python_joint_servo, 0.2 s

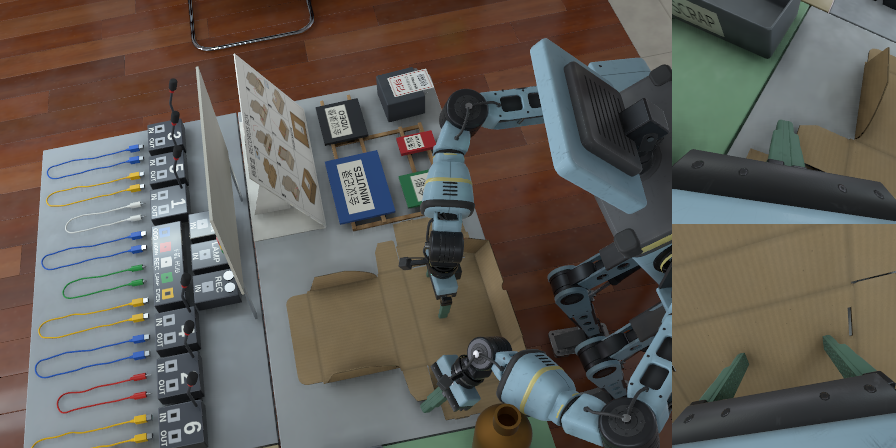R joints 131 7 -112 84 96 -69 75, 536 3 795, 9 0 -100, 0 -100 0, 104. L joints 122 49 -108 107 39 -65 88, 628 273 805, 66 13 -74, 20 -98 0, 0. Torso joints 330. Base. Camera 772 825 2407, -2 -56 -83, -98 18 -10
right.servo_j([2.283, 0.129, -1.958, 1.474, 1.678, -1.202, 1.315])
right.gripper.move(0.104)
left.servo_j([2.128, 0.847, -1.884, 1.871, 0.688, -1.129, 1.538])
left.gripper.move(0.000)
torso.move(0.330)
base.move(0.000, 0.000, 0.000)

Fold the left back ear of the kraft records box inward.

right.servo_j([2.269, 0.121, -1.971, 1.466, 1.668, -1.193, 1.315])
left.servo_j([2.114, 0.820, -1.877, 1.864, 0.680, -1.142, 1.557])
base.move(0.000, 0.000, 0.001)
